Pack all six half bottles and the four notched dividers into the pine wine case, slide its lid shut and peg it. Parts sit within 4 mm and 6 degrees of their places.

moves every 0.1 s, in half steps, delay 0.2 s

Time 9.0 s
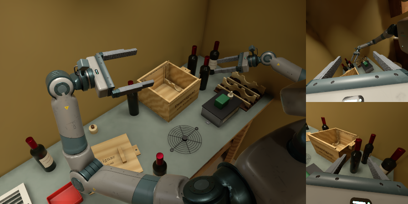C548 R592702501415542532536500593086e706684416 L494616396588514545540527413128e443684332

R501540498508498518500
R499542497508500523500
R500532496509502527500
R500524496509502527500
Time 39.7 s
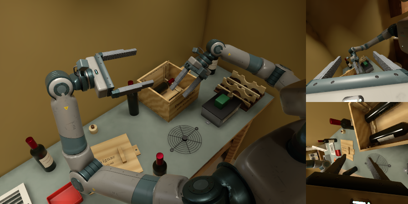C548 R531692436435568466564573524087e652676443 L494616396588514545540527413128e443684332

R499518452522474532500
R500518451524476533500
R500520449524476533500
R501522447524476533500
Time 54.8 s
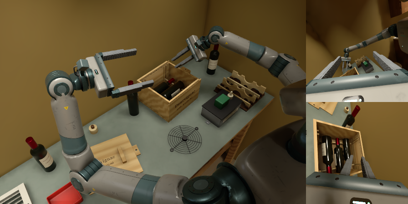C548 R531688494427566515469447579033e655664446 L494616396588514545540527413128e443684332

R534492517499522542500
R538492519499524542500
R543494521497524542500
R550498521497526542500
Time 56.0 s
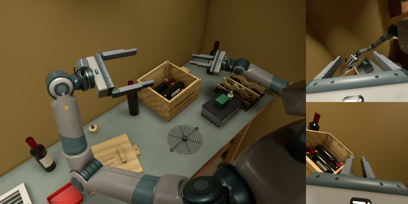C548 R562691505419513557547459578033e684700420 L494616396588514545540527413128e443684332

R625542503475538510500
R628544496471536504500
R627548487467532498500e545516444
R623548481462528492500e556490461
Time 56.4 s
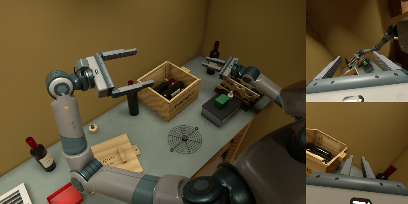C548 R581698506430517569564472572033e689712406 L494616396588514545540527413128e443684332

R615548474460522487500e564468478
R609546467460518482500
R601542462459514480500
R596540458457512479500
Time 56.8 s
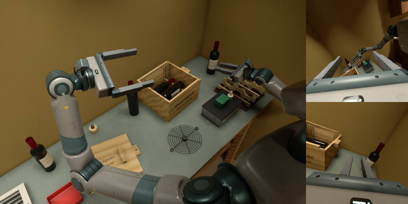C548 R601706502442537572572483567033e700709400 L494616396588514545540527413128e443684332

R589536453457510479500
R585534451457508477500
R580532447455506476500
R576528448457504477500
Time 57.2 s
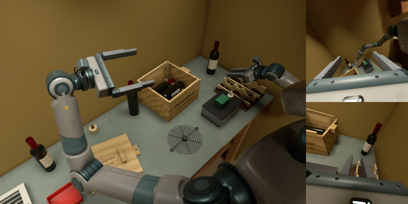C548 R617713495452561563575491566033e711698400 L494616396588514545540527413128e443684332

R567526449459502480500
R558522454463502484500
R543514465471502487500
R528508477480502490500
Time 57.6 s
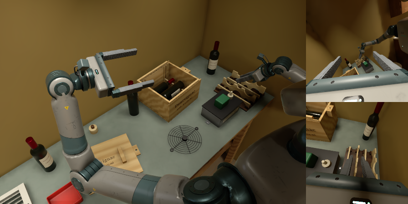C548 R630718486462581546576498565033e717687402 L494616396588514545540527413128e443684332

R514502486
hold
hold
hold
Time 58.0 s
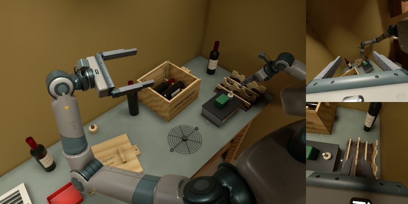C548 R632719484465585540576500565033e718684403 L494616396588514545540527413128e443684332

hold
hold
R499498497
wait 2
R499506497
R497514501
R497532503
R495546507
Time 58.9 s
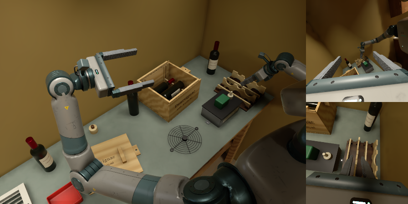C548 R632720484465585540576500565033e717685403 L494616396588514545540527413128e443684332

R493558508
R490562509
R493554508
R494544504
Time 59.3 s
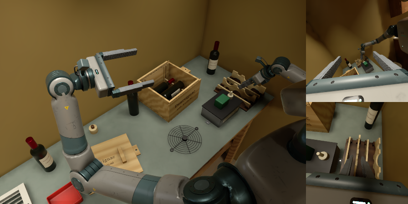C548 R630731486465585540576500565033e715689402 L494616396588514545540527413128e443684332

R497528503
R498518499
hold
hold
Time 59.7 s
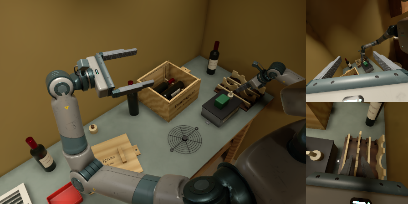C548 R630736487465585540576500565033e714693401 L494616396588514545540527413128e443684332

hold
R499498497500500500468
hold
hold
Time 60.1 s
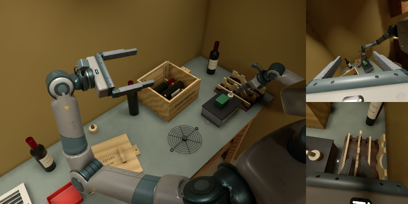C548 R630736487465585540576500565008e713693401 L494616396588514545540527413128e443684332

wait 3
R501492498
R499484497
R499468497
R499454497
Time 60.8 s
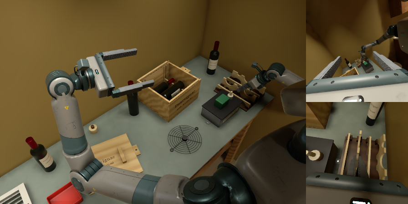C548 R630735487465585540576500565008e713693401 L494616396588514545540527413128e443684332

R492440499
R483432500
R462428505500498500500
R439430509499496502500
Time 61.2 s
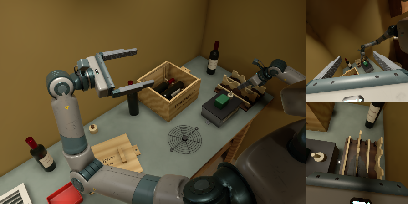C548 R629728487465585540576500565008e713690404 L494616396588514545540527413128e443684332

R413432514
R397436516499496502500
R388436517499496502500
R386436518499496502500
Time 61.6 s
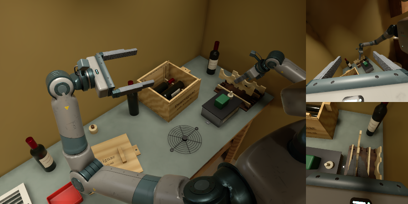C548 R616716489464585539575501566008e702691415 L494616396588514545540527413128e443684332

R387434516
R385434516500496500500
R385436516
R385440516
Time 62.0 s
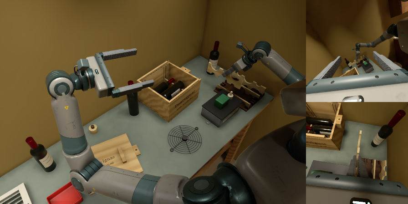C548 R596705493463585538573502568008e683690427 L494616396588514545540527413128e443684332

R383444515502498501500e375480552
R382448512
R381454510503498499500
R379460509
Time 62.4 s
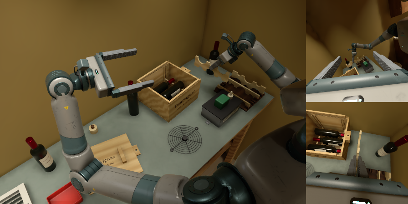C548 R576696496463585537572502569008e663687437 L494616396588514545540527413128e443684332

R378472506
R378484505504500501500
R388498502
R403506497
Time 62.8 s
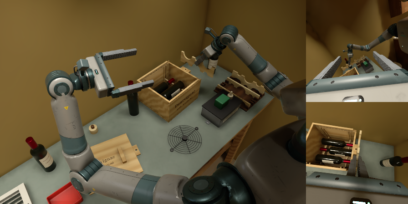C548 R558691497463585537572501569008e643681442 L494616396588514545540527413128e443684332

R429510496
R452508497
R475506497
R493502497500498500500
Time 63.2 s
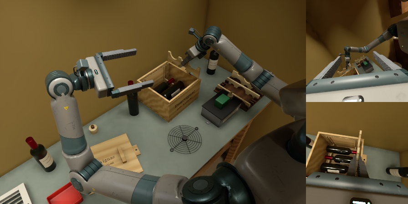C548 R541692497463585539572500569008e632680442 L493616396588514545540527413128e443684332

hold
hold
R503498499
hold
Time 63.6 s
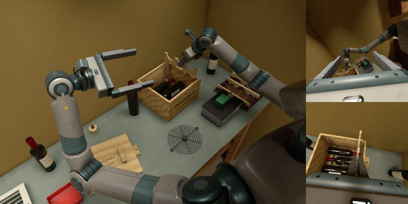C548 R539693497463585538572500570008e631680442 L494616396588514545540527413128e443684332

R503500499
R503504499
R503510497e493510495
R505512498
R503512497
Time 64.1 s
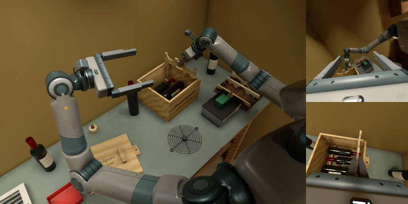C548 R539694497463585538572500570008e631681442 L494616396588514545540527413128e443684332

R503512499
R503512499
R503514499
R503512499
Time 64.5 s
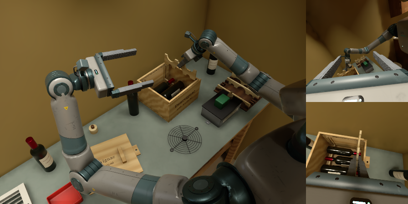C548 R539697497463585538572500570008e631683441 L494616396588514545540527413128e443684332

R503512499
R503512499
R503512499
R503512499
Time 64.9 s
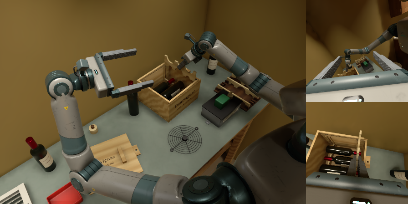C548 R539699497463585538572500570008e632684441 L494616396588514545540527413128e443684332

R503512499
R503512497
R503512497
R503512497
